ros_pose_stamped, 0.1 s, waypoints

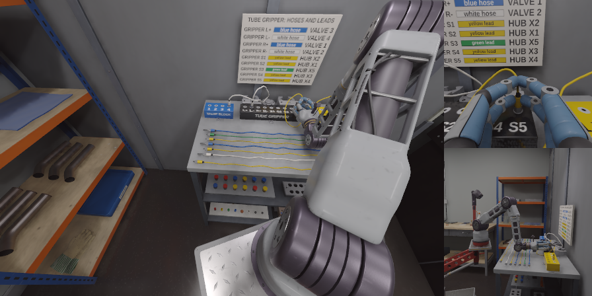R 823 -439 92, 93 -36 10, -36 -93 1, 0, tips 18 -5 146, 18 4 147, -18 10 145, -18 -11 145. Camera 287 166 500, 64 -20 -74, -30 -95 0
pose: {position: {x: 0.8230, y: -0.4390, z: 0.0920}, orientation: {x: 0.661, y: -0.118, z: 0.728, w: 0.140}}
gripper: {position: 0.0000}
thumb: {thumb_x: 0.0185, thumb_y: -0.0045, thumb_z: 0.1464}
index: {index_x: 0.0184, index_y: 0.0043, index_z: 0.1472}
middle: {middle_x: -0.0184, middle_y: 0.0103, middle_z: 0.1450}
ring: {ring_x: -0.0184, ring_y: -0.0115, ring_z: 0.1453}

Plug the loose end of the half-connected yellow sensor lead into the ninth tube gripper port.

pose: {position: {x: 0.8219, y: -0.4389, z: 0.0920}, orientation: {x: 0.660, y: -0.118, z: 0.728, w: 0.140}}
thumb: {thumb_x: 0.0185, thumb_y: -0.0152, thumb_z: 0.1449}
index: {index_x: 0.0184, index_y: 0.0117, index_z: 0.1437}
middle: {middle_x: -0.0184, middle_y: 0.0139, middle_z: 0.1440}
ring: {ring_x: -0.0184, ring_y: -0.0141, ring_z: 0.1438}
